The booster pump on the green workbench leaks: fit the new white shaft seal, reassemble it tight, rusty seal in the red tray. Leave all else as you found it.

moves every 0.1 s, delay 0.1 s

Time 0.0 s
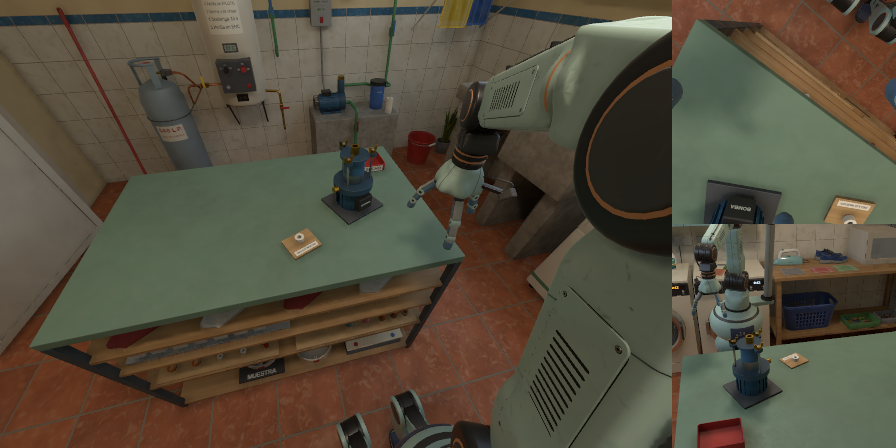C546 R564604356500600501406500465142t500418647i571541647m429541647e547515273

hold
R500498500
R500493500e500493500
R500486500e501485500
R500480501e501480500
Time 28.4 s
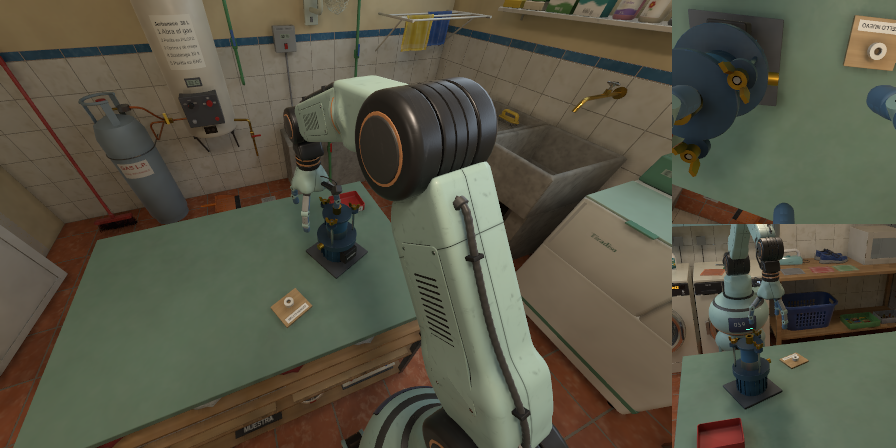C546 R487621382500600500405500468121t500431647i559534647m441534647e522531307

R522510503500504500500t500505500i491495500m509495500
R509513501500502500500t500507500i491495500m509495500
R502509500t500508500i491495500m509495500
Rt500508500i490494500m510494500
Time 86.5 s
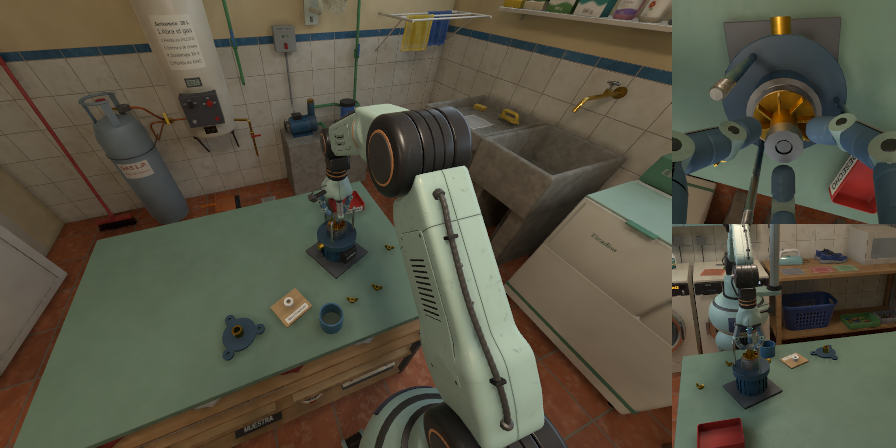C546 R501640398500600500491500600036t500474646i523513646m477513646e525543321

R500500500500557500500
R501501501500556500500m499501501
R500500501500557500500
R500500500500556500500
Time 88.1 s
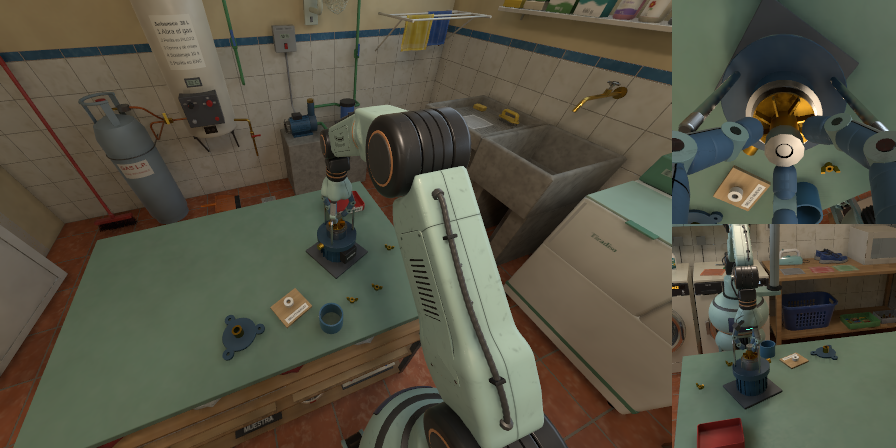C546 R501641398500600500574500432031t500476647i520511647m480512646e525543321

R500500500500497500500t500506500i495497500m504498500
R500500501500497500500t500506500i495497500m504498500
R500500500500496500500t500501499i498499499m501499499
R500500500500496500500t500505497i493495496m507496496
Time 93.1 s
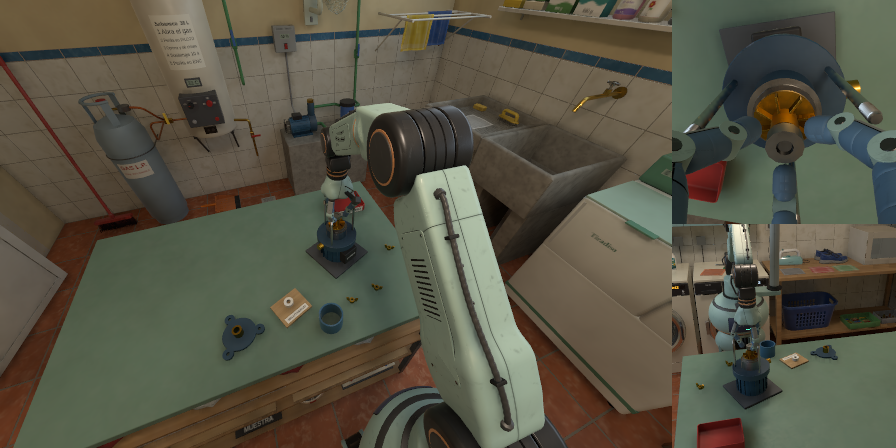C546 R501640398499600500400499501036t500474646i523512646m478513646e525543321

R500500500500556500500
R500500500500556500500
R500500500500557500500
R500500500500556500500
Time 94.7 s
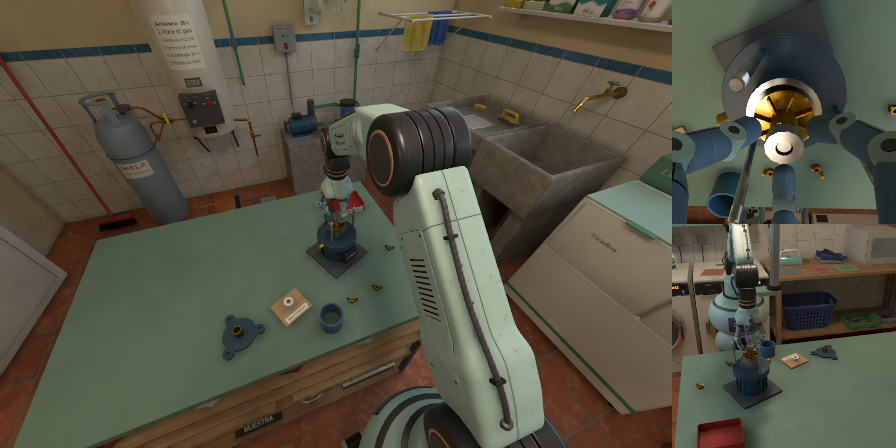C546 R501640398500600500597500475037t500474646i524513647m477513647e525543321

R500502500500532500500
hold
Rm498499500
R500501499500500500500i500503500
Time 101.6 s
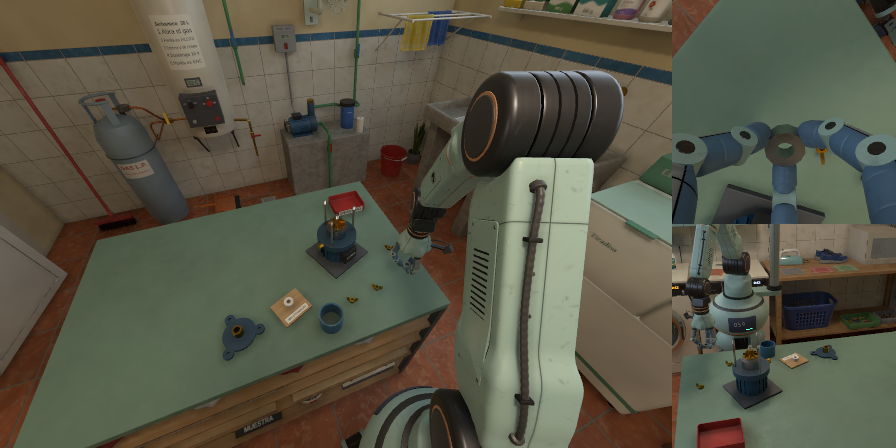C546 R557667364500600500420500440021t500482646i517509647m485509646e550533314

R502545498
R501532500
R500519500
R500508500
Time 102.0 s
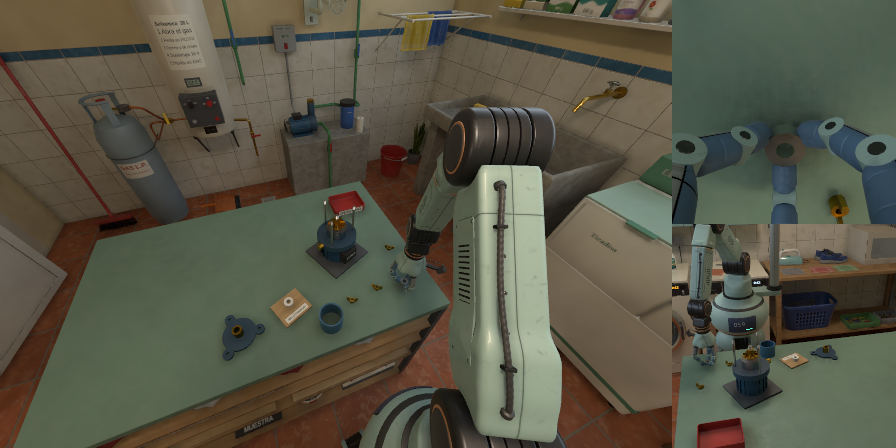C546 R559687363500600499419499441021t500482646i517509647m485509646e552545326

hold
hold
Rt500505498i491496496m508496497
R500502500t500499500i499500500m501500500
Rt500498500i502501500m498501500
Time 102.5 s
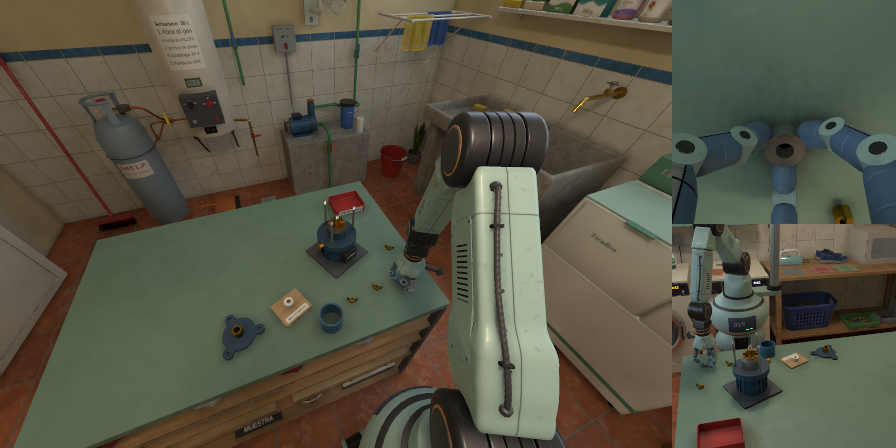C546 R559688363500600500419500441021t500481646i517509646m485509646e552546327

R500499500t500496500i503502500m496502500
R499487500t500493500i506504500m493504500
R499472500500501500500t500493500i506504500m493504500
R498456500t500496500i504502500m496503500
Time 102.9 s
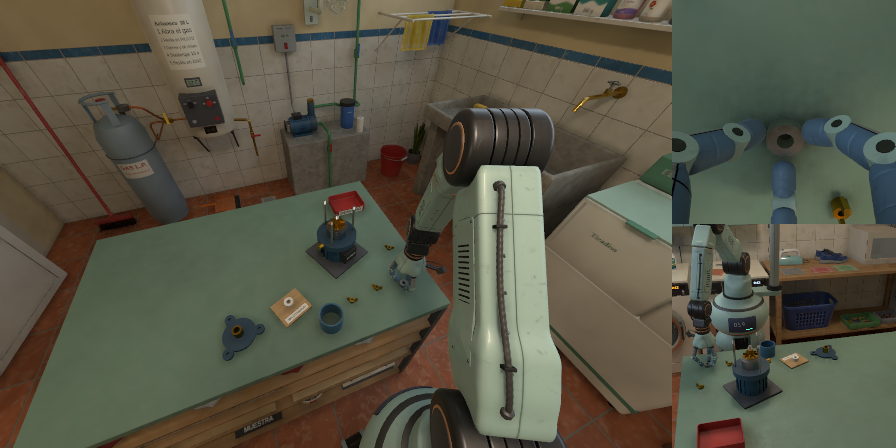C546 R558684363500600500419500442032t500475646i521512646m480512646e552544325

R497446502500502500500t500499501
R493441504500504500500
R488442507500506500500
R482443511499508500500
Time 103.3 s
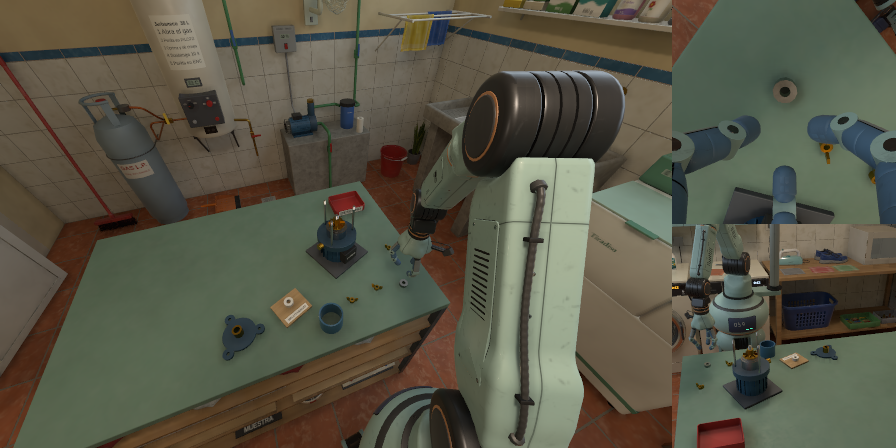C546 R556661364500600501416500445038t500473647i524513646m477514646e550531312

R478446514499511500500
R471452518500515500500
R465456522500518500500
R459464525499520500500
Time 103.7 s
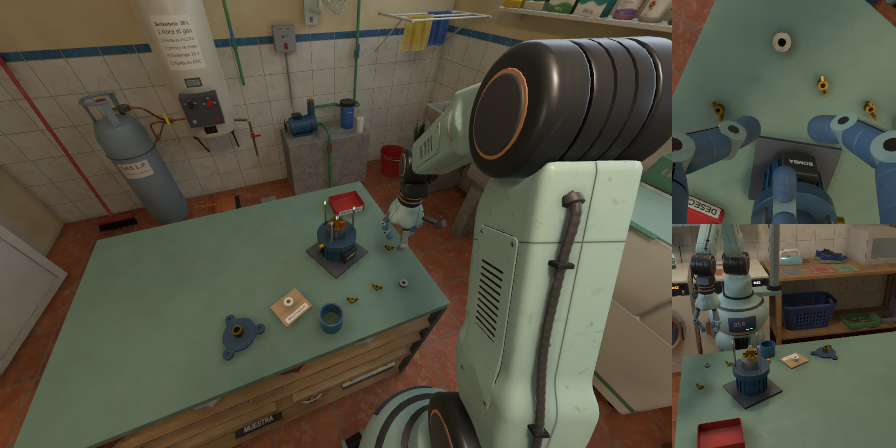C546 R545638371500600501407501462038t500473647i524513646m477514646e545523301

R454471528499522500500
R451479530500524500500
R450486530501525501500
R449492531501526501500
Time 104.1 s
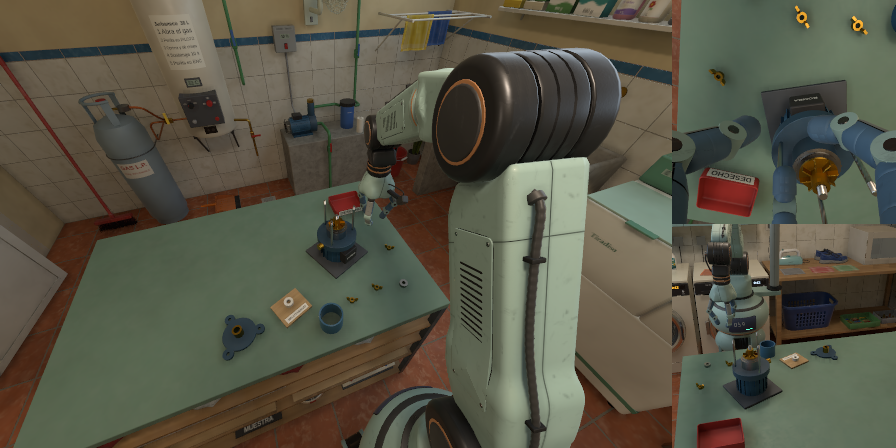C546 R525626383501600500400501495038t500473647i524513646m477514646e538525304

R449496531500526501500
R457502526500521501500
R467507520500517500500
R481511511501510500500
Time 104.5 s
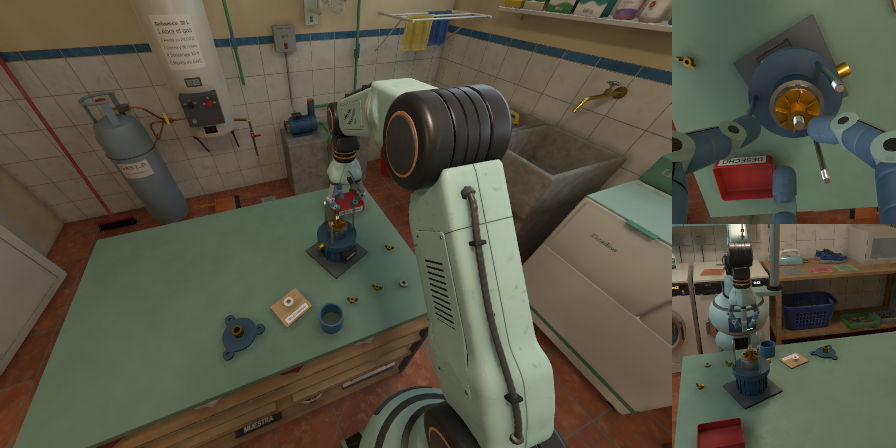C546 R505625395501600499405501530038t500473647i524513646m477514646e529535314

R493512505501504501500
R499508501
hold
hold
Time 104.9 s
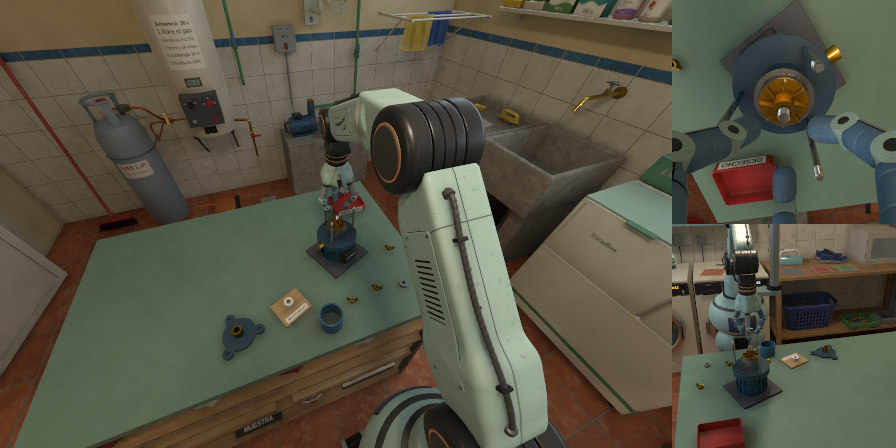C546 R501629397500600500407500536038t500473647i524513646m477514646e526539318

hold
R500508501t500501500i499500501m500499501
R500518502
R500528502i499500500
R500532500
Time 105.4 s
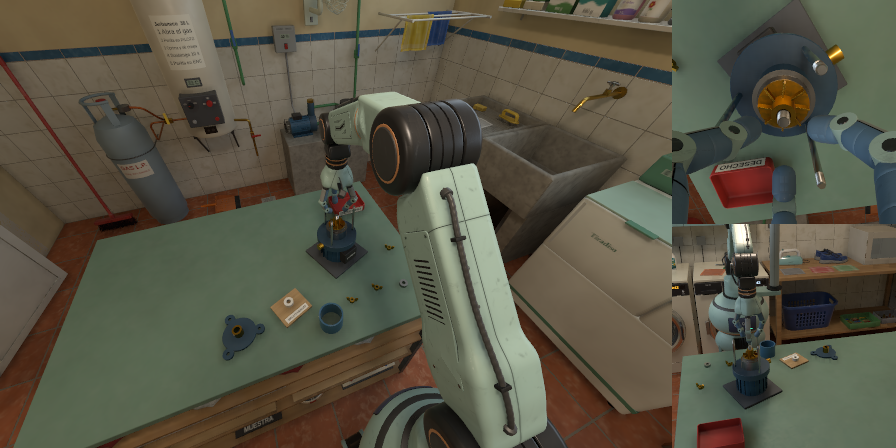C546 R501633398500600500407500536038t500474647i524514647m477513647e526541319

R500529500
R500520500
R500510500
hold
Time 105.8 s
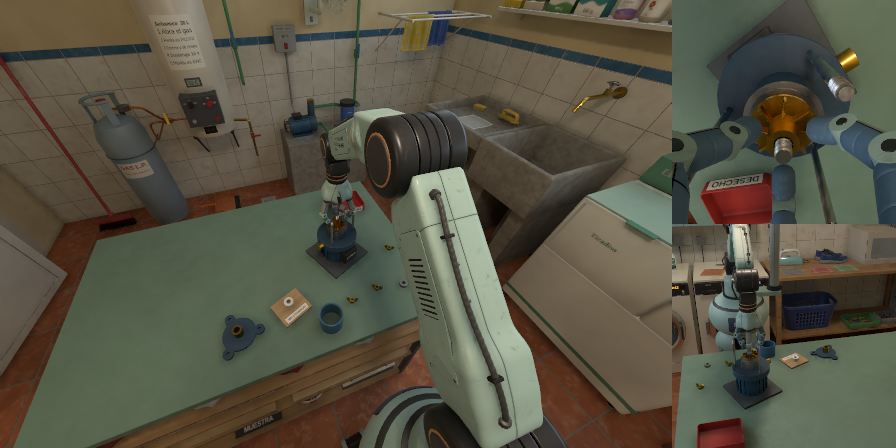C546 R501645398500600500407500536037t500474647i523513646m477513647e525545322

hold
hold
Rt500506500i496498500m505497500
hold
Rt500506500i496498500m505497500
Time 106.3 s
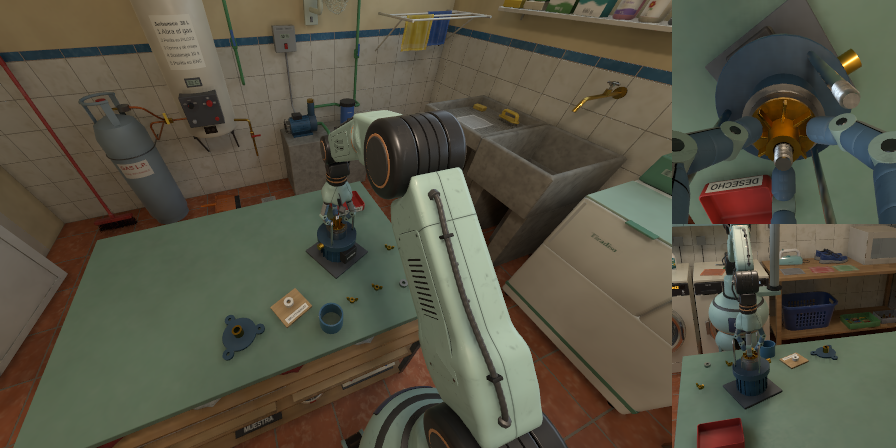C546 R501645398500600500407500536035t500475647i522513646m478513647e525545322

Rt500506500i496497500m506497500
Rt500506500i496497500m505497500
Rt500503499i496497500m506497499
Rt500500499i496498500m501499499
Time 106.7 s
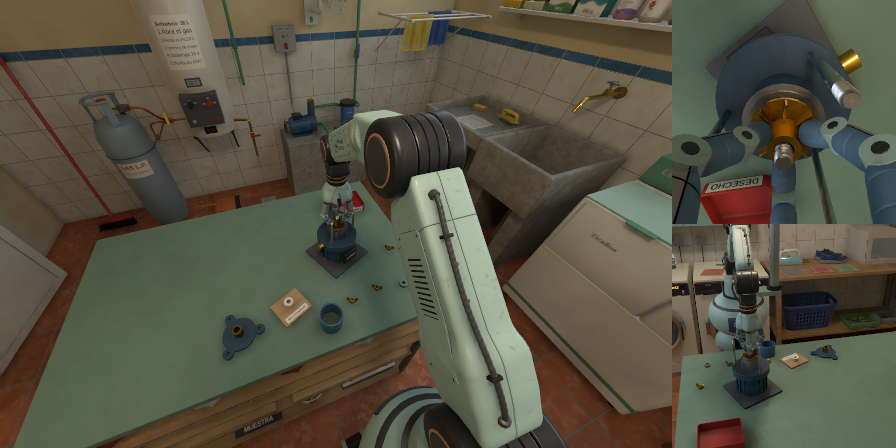C546 R501645398500600500407500536021t500482647i517510647m484509647e525545322

Rt500505498i495497498m506496497
Rt500510496i491495495m511493494
Rt500514494i487492492m515491492
R500495500
R500487500
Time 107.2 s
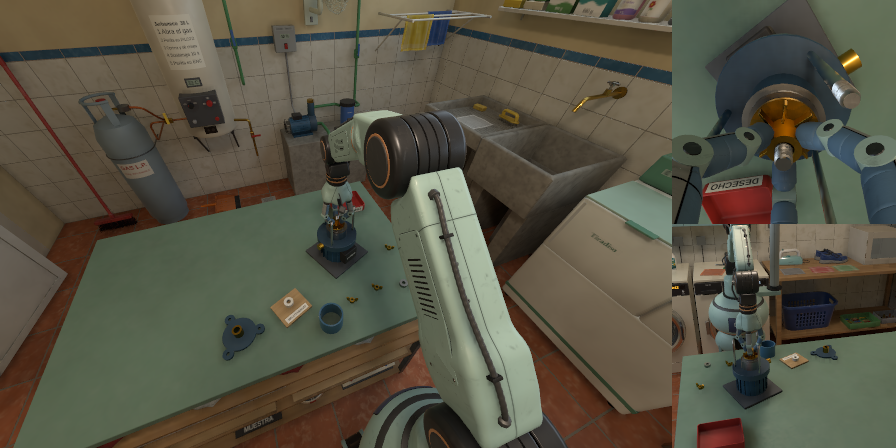C546 R501645398500600500407500536018t500484647i515509646m486508647e525545322

R500475500
R500464500
R500461499
R500467499
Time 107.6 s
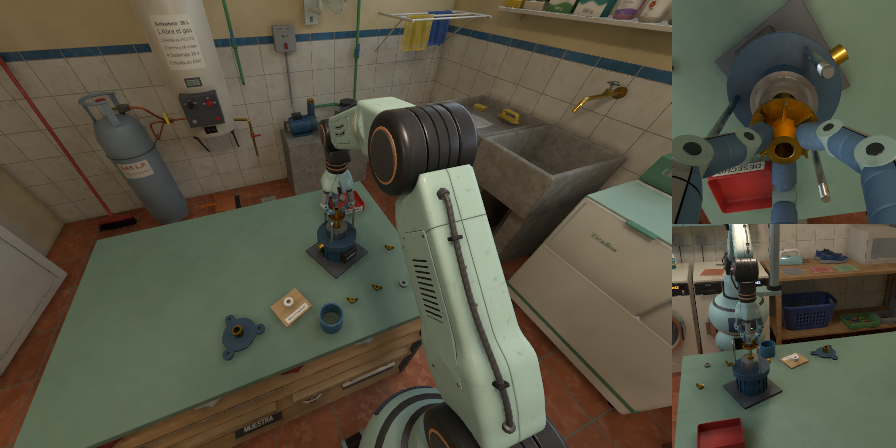C546 R501633398500600500407500536017t500484647i515509646m486509647e526541320

R500479500
hold
hold
R500500500
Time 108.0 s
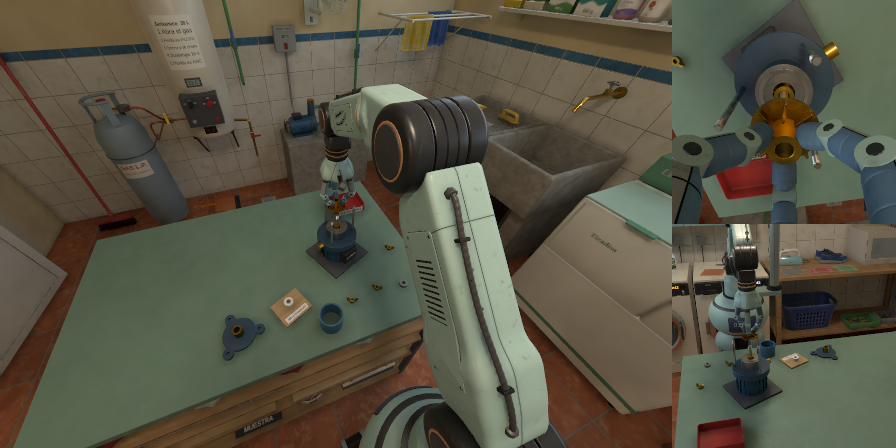C546 R501626398500600500407500536017t500484647i515509646m486509647e526539317

hold
R497496499
R492492498i489491493m513490492
R480490495
R463493491
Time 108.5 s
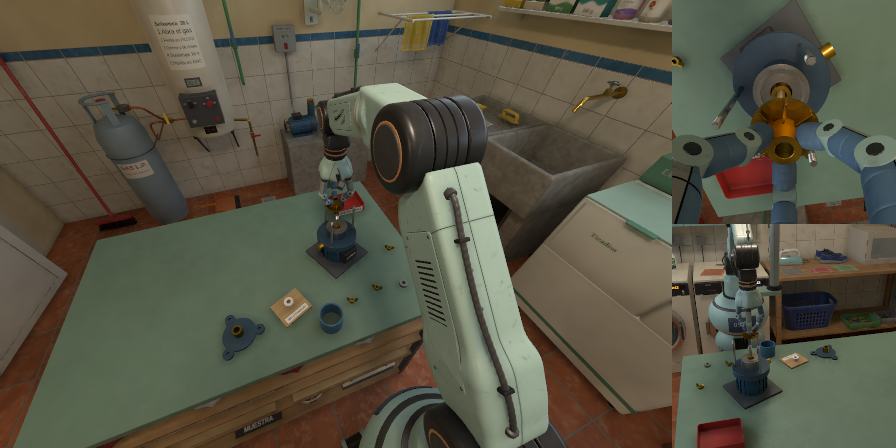C546 R500624397500600500407500536017t500484647i515509646m486508647e526539317

R450500488
R443507486
R443517486
R447528488
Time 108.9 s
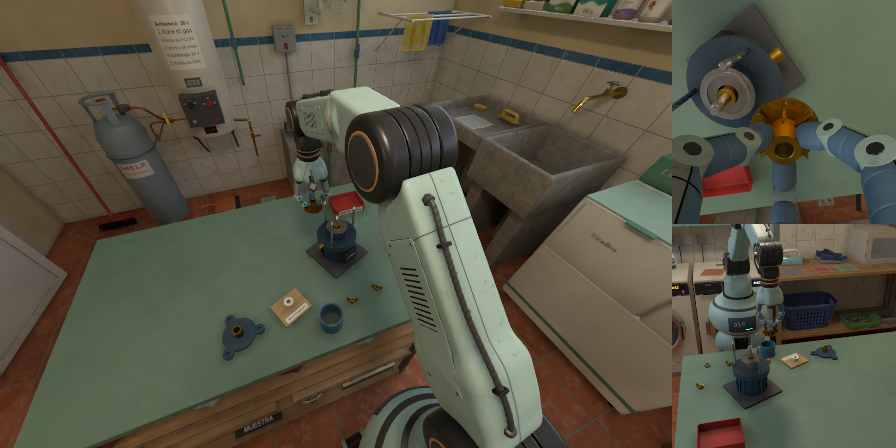C546 R480624393500600500407500536017t500483647i515509646m486508647e517541316

R454539489
R463546491
R470553493
R478556495
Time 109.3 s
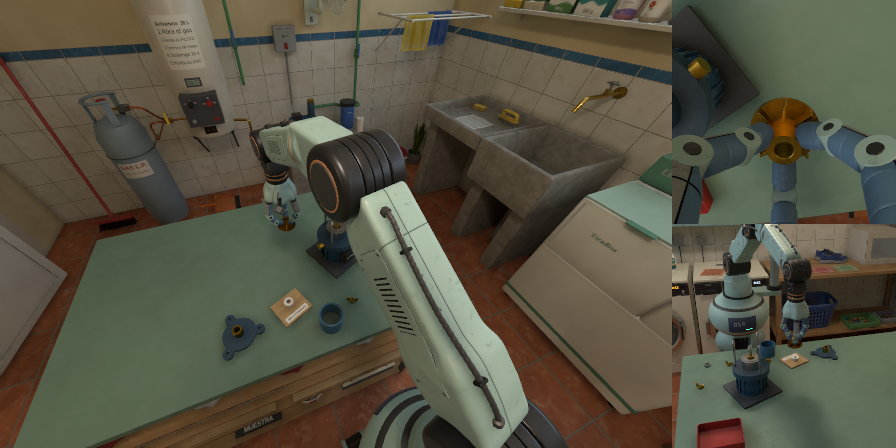C546 R460640388501600500407501536017t500483647i515509646m486508647e505551318

R485559496m512489492
R491560498
R495556499
R497551499
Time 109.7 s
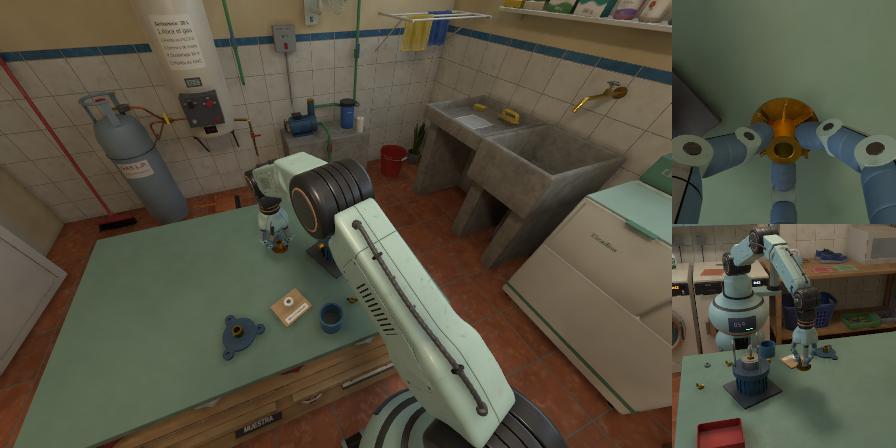C546 R452665386500600500407500536017t500483647i515509646m486508647e498564323

R499538500
R500525500
R500514500
R500505500
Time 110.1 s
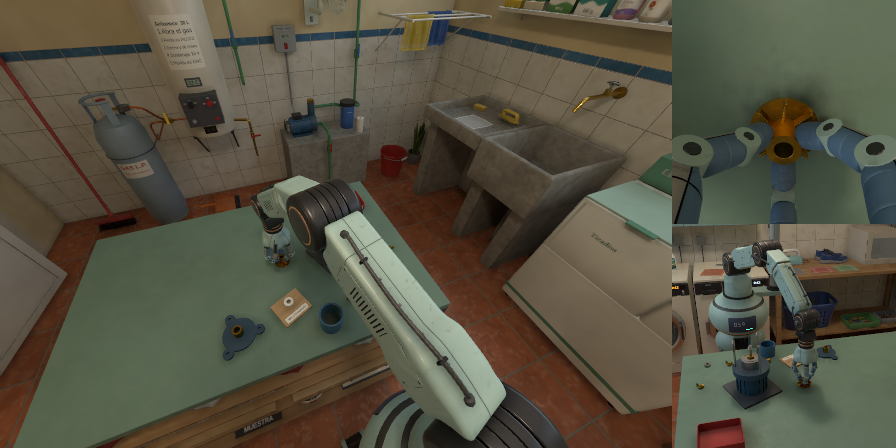C546 R451683386500600500407500536017t500483647i515509646m486508647e495575326

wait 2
Rt500509496i492493495m509492495
Rt500503499i497498499m503497499
R500499500t500499500i501501500m499500500
R500497500t500497500i503502500m497502500
R500486500t500495500i504502500m496502500
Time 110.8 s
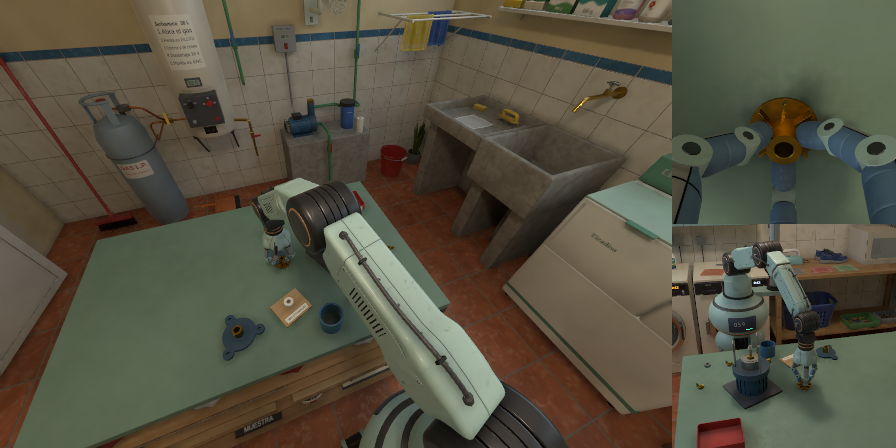C546 R451684386500600500407500536020t500482647i516509646m485508647e495576326

R501472500t500483499i514508500m485509499
R502457500t500474499i523513500m477514499
R503446501t500474499i523513500m476514499
R507442502m484510500
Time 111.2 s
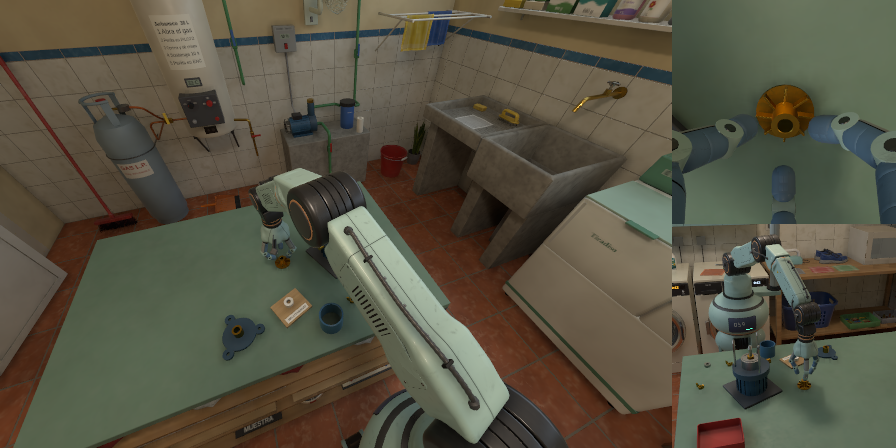C546 R452673386500600500407500536050t500466647i528516647m472516647e497568324

R511441503m492505500
R517444504
R523445505
R531450507
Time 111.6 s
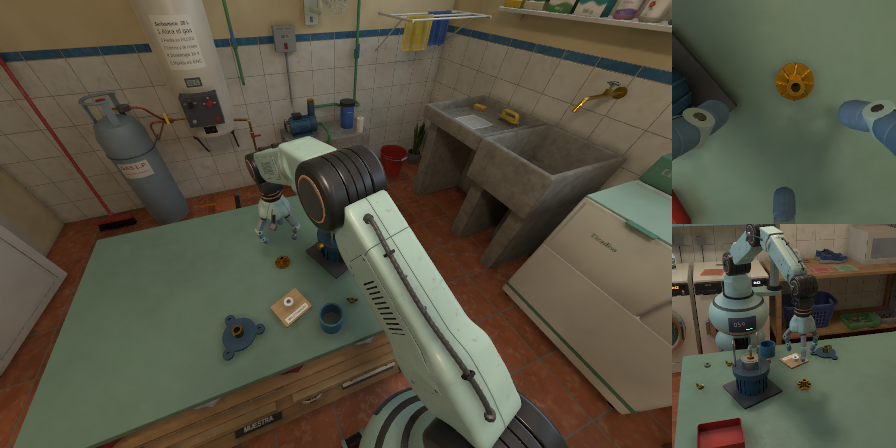C546 R456648387500600500407499536084t500450646i543525646m457525646e503554319

R538458509
R546465512
R551475513
R556485514
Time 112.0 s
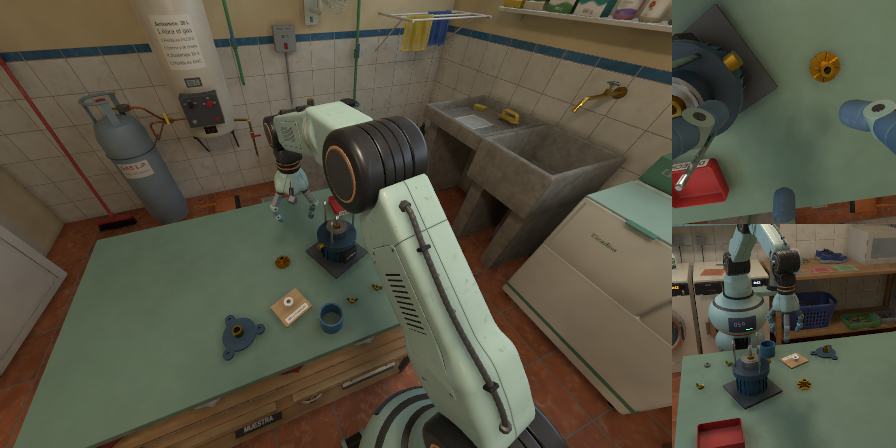C546 R472628391499600500407499536085t500449646i544525646m456525646e513544316

R555494513
R548501511
R536506509
R520511506
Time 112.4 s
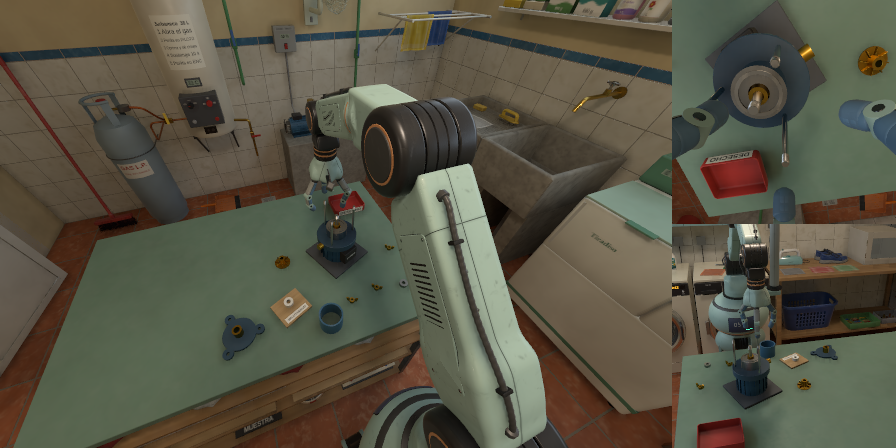C546 R496624396499600500407499536085t500449646i544525646m456525646e524539317

R508513502
R502509500
hold
hold
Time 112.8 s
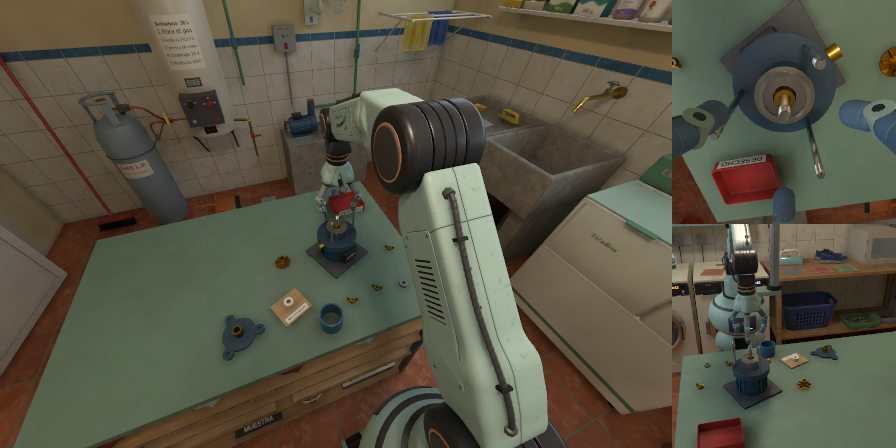C546 R502629398500600500407500536085t500449646i544525646m456525646e526540318

R499510500
R498522500
R498533500
R499538500
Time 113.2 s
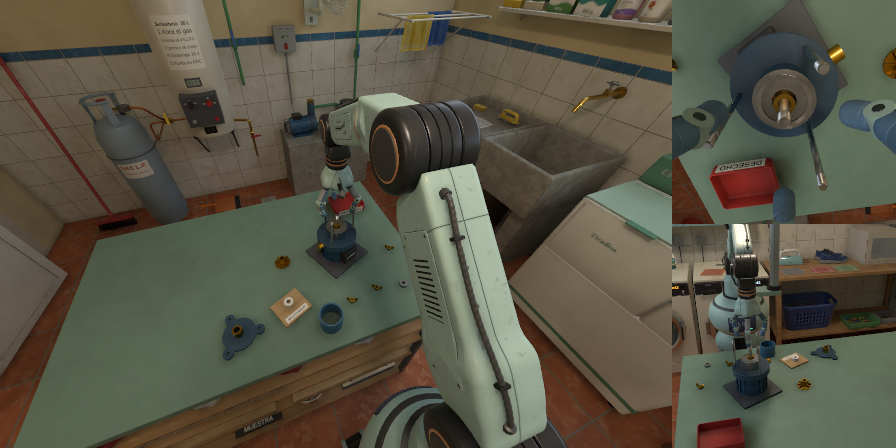C546 R501634398500600500407500536085t500449646i544525646m456525646e526541319

R500540500
R500538500
R500529500
R500520499
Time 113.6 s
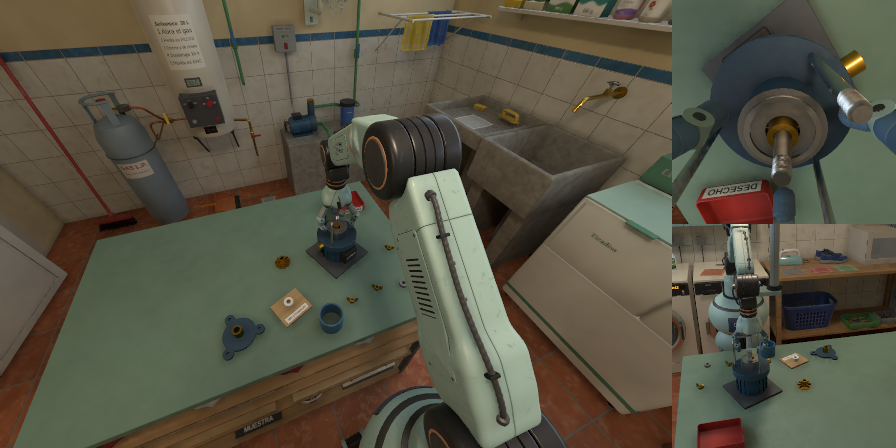C546 R501650398500600500407500536085t500449646i544525646m456525646e524547324

R500509499
R500503500
hold
hold
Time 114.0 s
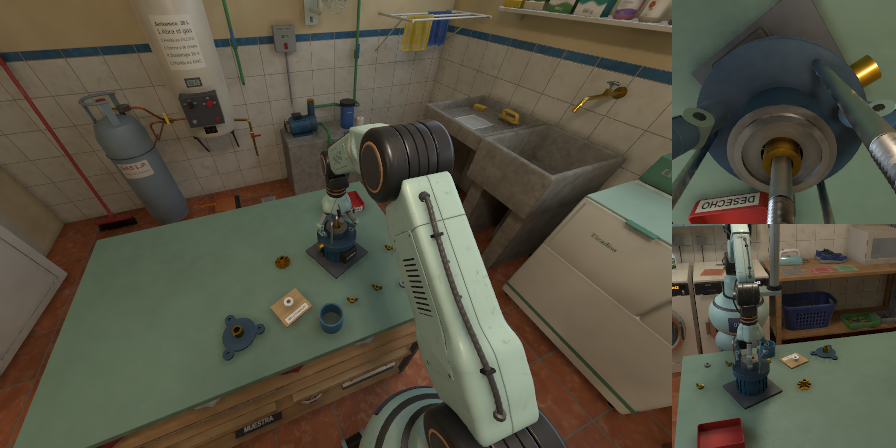C546 R501656398500600500407500536085t500449646i544525646m456525646e523549325

Rt500505500i495497500m504497500
hold
Rt500505500m504497500
Rt500505500i496498500m504498500
Rt500505500i496498500m504498500
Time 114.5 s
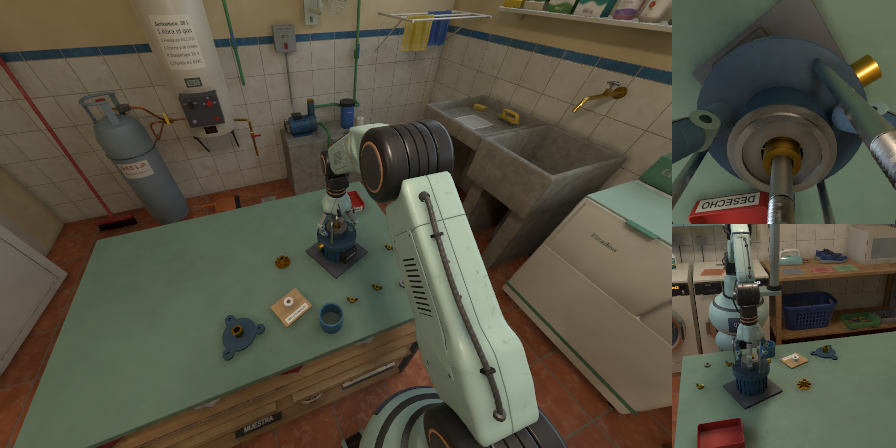C546 R501656398500600500407500536075t500455646i539522646m460523646e523549326

Rt500504500i496498500m504498500
Rt500499500i496498500m504498500
R500500500i500500501m504498500
Rt500503500i496498500
Rt500510499i489494498m510494498
Rt500515497i483490495m516491495
Rt500514497i482489495m517490495
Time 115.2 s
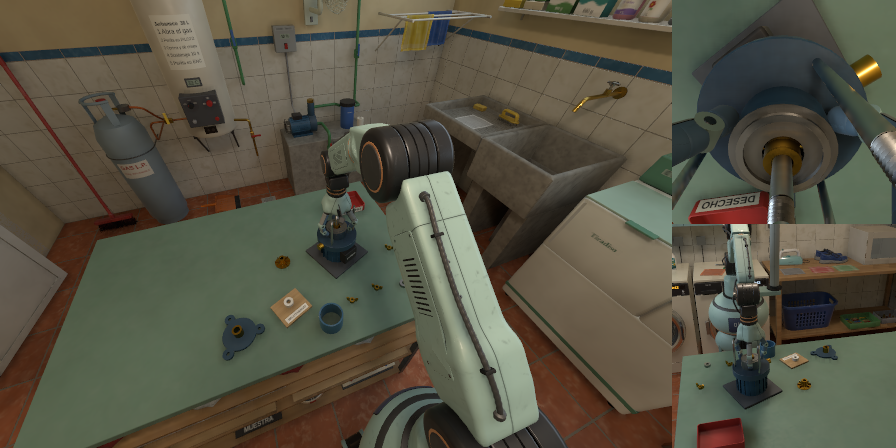C546 R501656398500600500407500536066t500458646i535521647m465520647e524549326

R500499500
R500491500
R500482500
R500470500
R500459500
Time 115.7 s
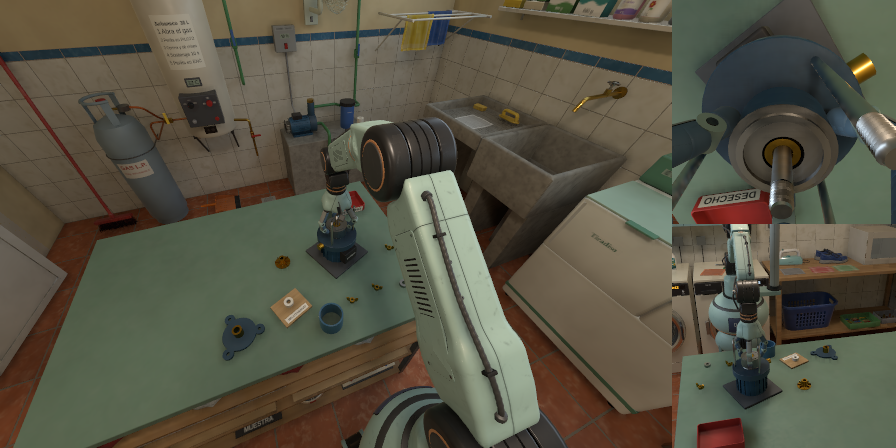C546 R501652398500600500407500536065t500458646i535521647m465520646e524547324

R500453500
R500450500
R500460500
R500472500
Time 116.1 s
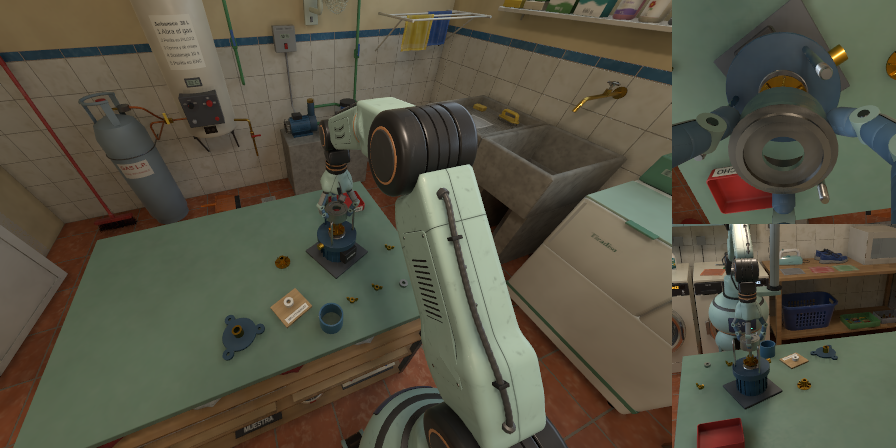C546 R501633398500600500407500536065t500458646i535521647m465520646e526541319

R500486500
hold
hold
R495495497
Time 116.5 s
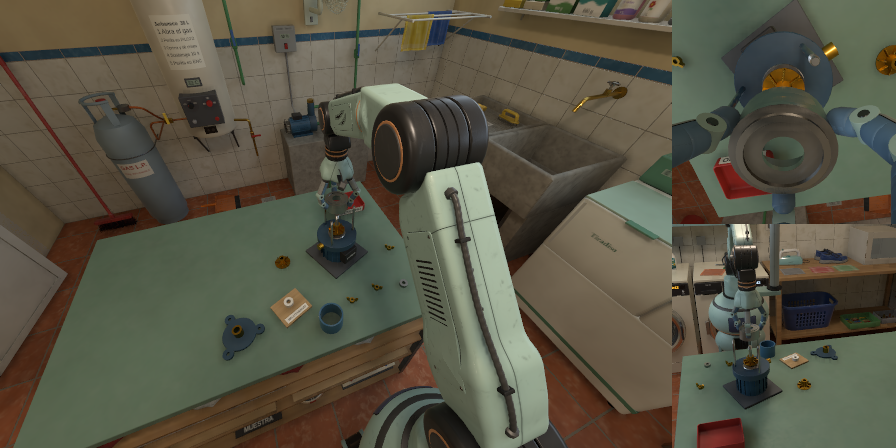C546 R501625398500600500407500536065t500458646i535521647m465520646e526539317

R487490493
R471491484
R456495475
R448499470m517492495
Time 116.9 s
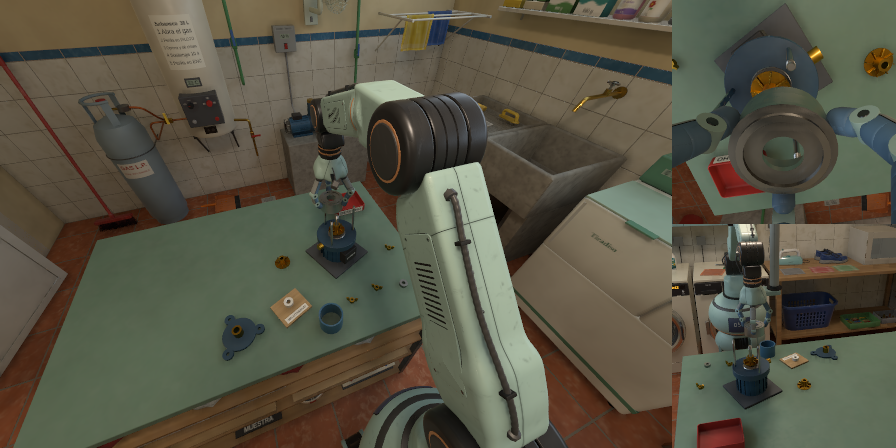C546 R494622394500600500407500536065t500458646i535521647m465520646e524537315

R446502469
R446508468
R446514469
R448521471
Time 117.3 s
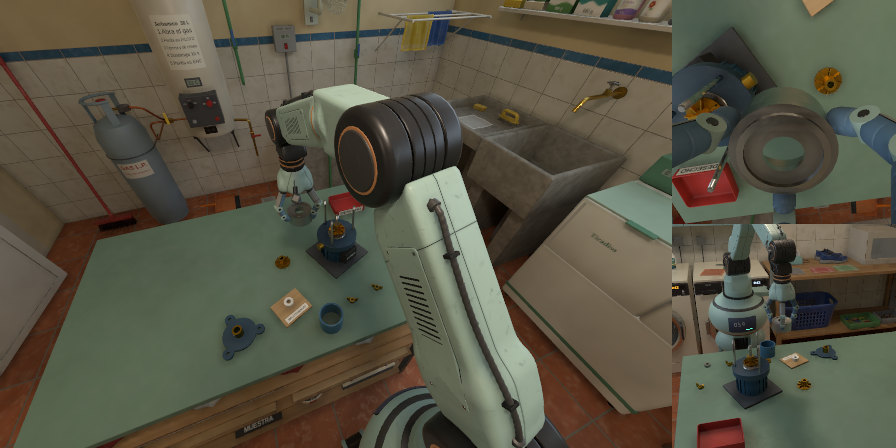C546 R471624381500600500407500536065t500458646i535521647m466520646e514536309

R450528472
R455536475
R460544477
R469551482
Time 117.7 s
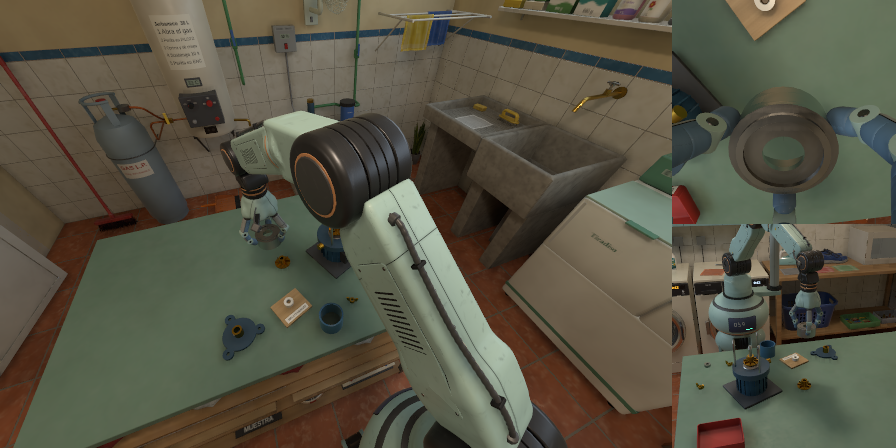C546 R449636369500600500407500536065t500458646i535521647m466520646e502542307

R476556486
R483559490
R488560494
R493556497
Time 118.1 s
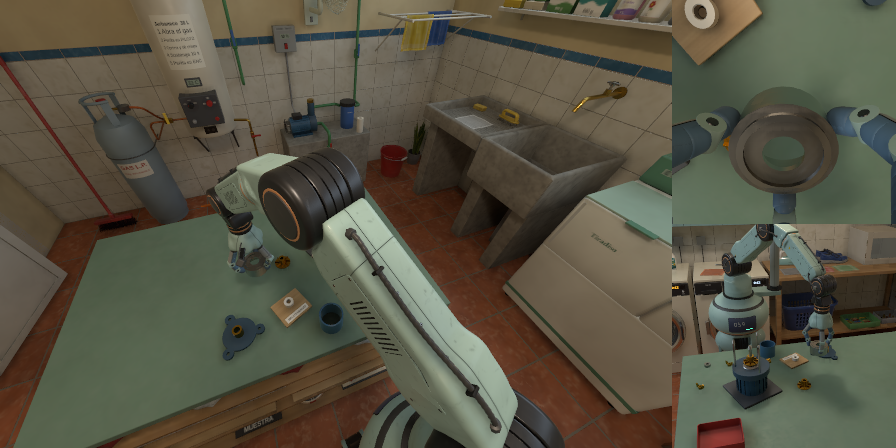C546 R438661362500600500407500536065t500458646i535521647m466520646e492554310

R498549498
R500534500
R501522500
R501509500i483491495
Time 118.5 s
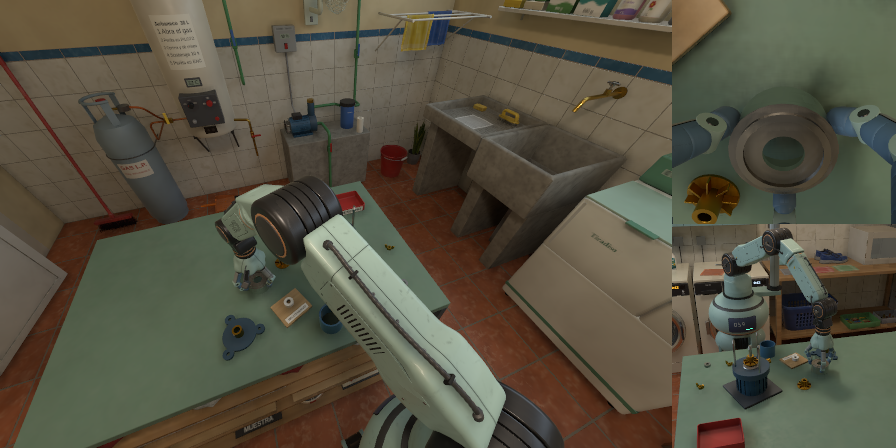C546 R436682361500600500407500536065t500458646i535521647m466520646e486566313

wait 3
Rt500507499i491495498m508495498
R500500500t500499500i500500501m501500500
Rt500498500i502501500m498501500
R500497500t500496500i503502500m497502500
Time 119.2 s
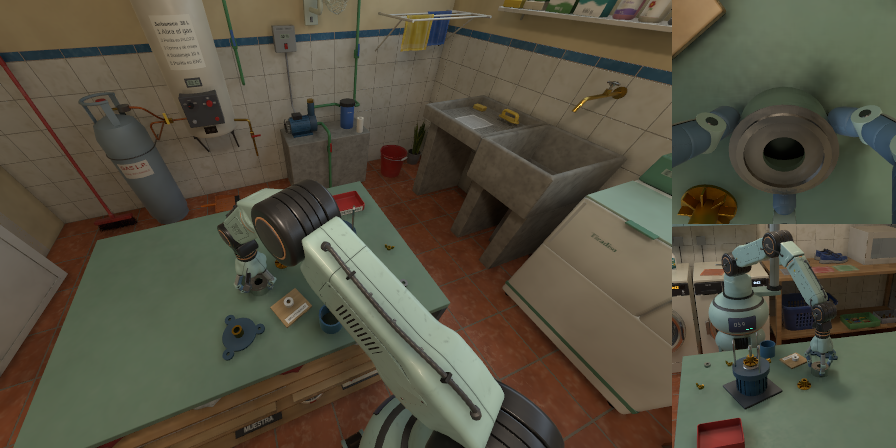C546 R436684361500600500407500536068t500457646i536522647m465521646e486567314

R500485500t500491500i508504499m491505500
R501470500
R503455501t500496500m494503500
R505443503m498501500
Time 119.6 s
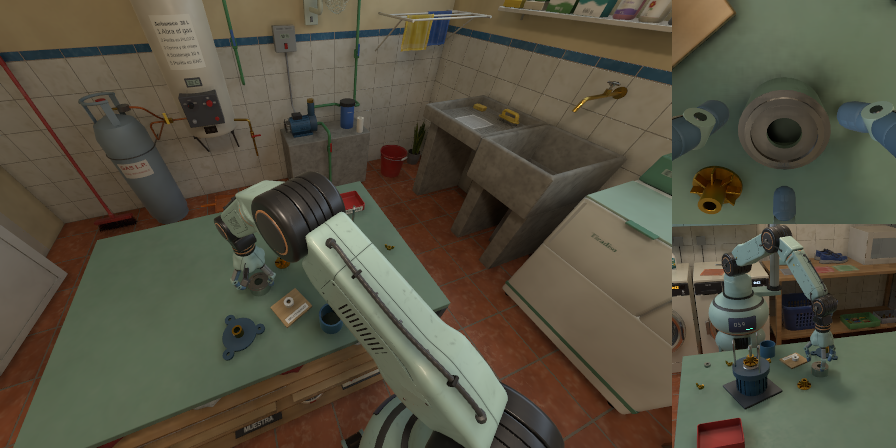C546 R436675361500600500407500536084t500449646i543525646m457525646e487563313

R509438506
R515440508
R523445512
R530449517
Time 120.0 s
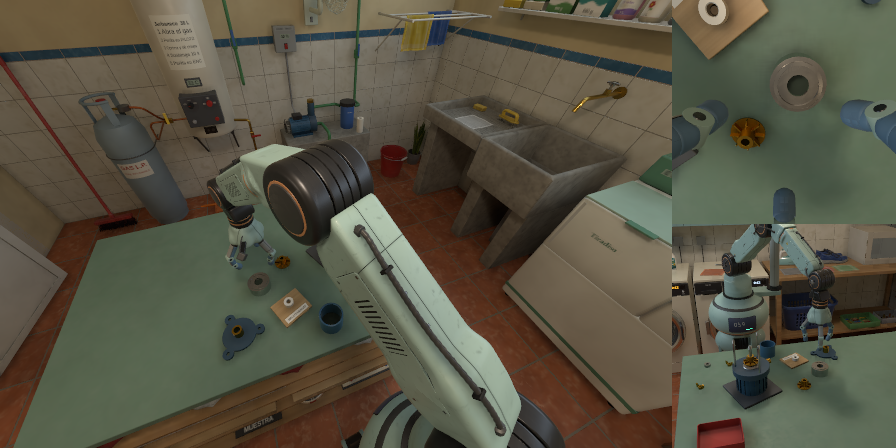C546 R441649364499600500407499536086t500449646i544526646m456526646e495549308

R537457521
R543463525
R548471527
R550479528
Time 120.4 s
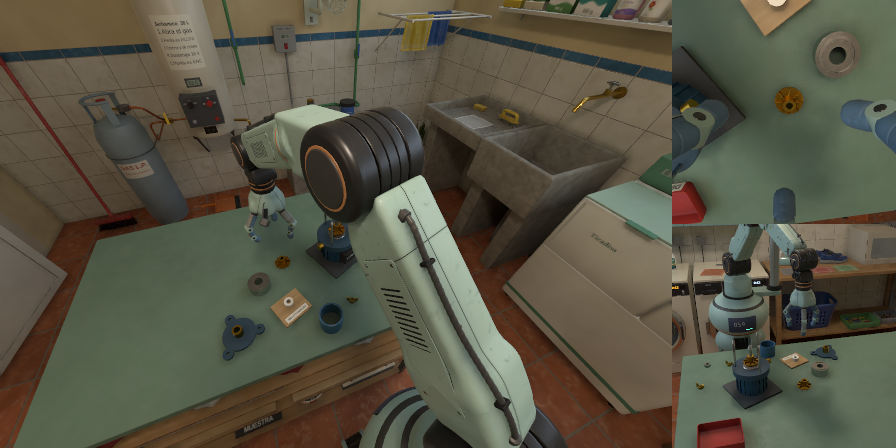C546 R458630374499600500407499536086t500449646i544526646m456526646e507539307

R552485530
R553490531
R553495531
R553499531
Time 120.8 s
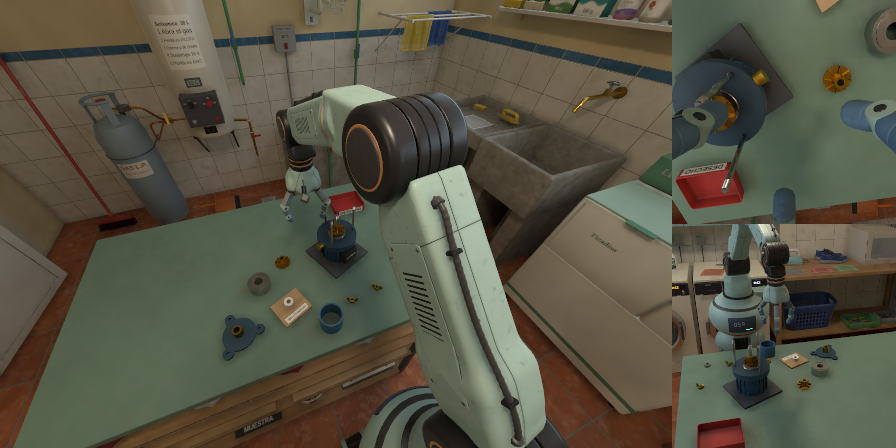C546 R482624387499600500407499536086t500449646i544526646m456526646e518536311

R547503527
R537507521
R522511513
R509513505
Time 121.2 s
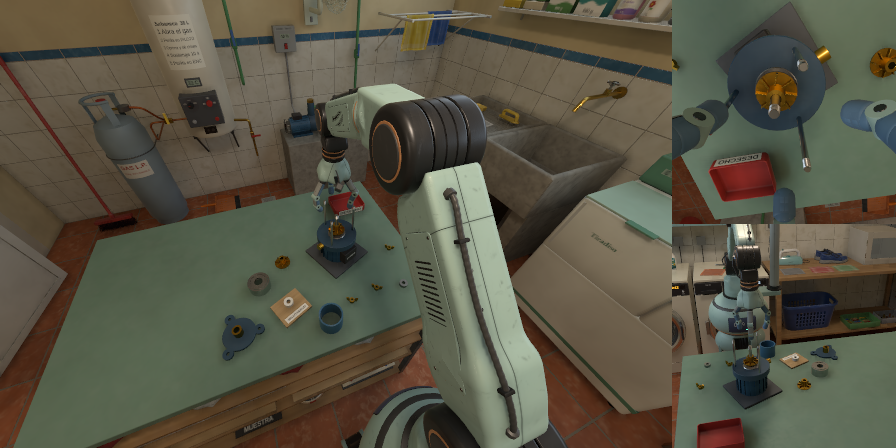C546 R500626397499600500407500536086t500449646i544526646m456526646e525539317

hold
R500503500
hold
R500500500
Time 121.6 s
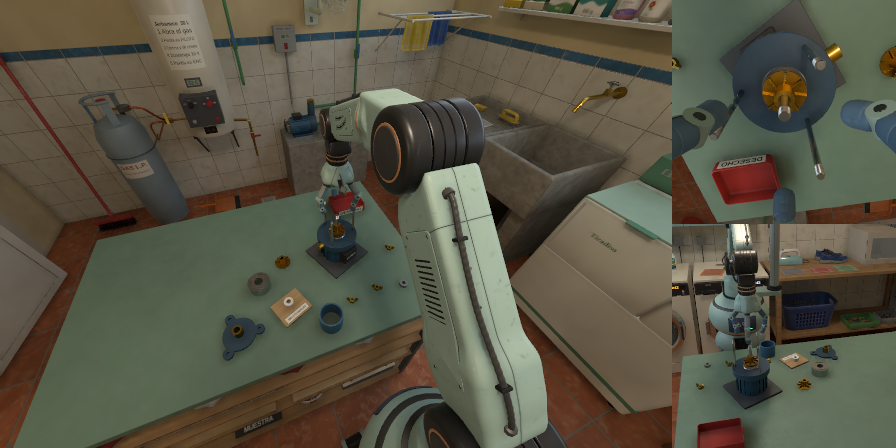C546 R502629398500600500407500536086t500449646i544526646m456526646e526540318

R500501500t500506500i495497500m505497500
R499509499500499500500t500512500i490494500m510494500
R499519499t500512500i490494500m510494500
R499528500t500512500i490494500m510494500
R500534500t500512500i490494500m510494500
